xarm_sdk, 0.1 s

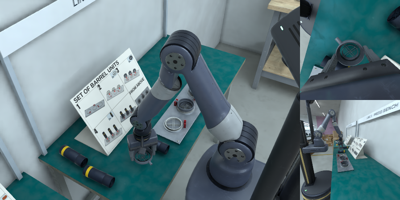R 398 53 60, 1 1 -100, 66 75 1, 81. Base. Camera -6 666 1069, 37 -62 -69, -86 -50 -1
arm.set_servo_cartesian([397.7, 53.5, 59.5, 179.4, 0.2, 138.3])
arm.set_gripper_position(627)
base.move(0.0, 0.0, 0.0)

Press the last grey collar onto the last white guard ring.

arm.set_servo_cartesian([393.8, 11.0, 79.3, 179.8, 0.4, 146.7])
arm.set_gripper_position(541)
base.move(0.0, 0.2, 0.0)
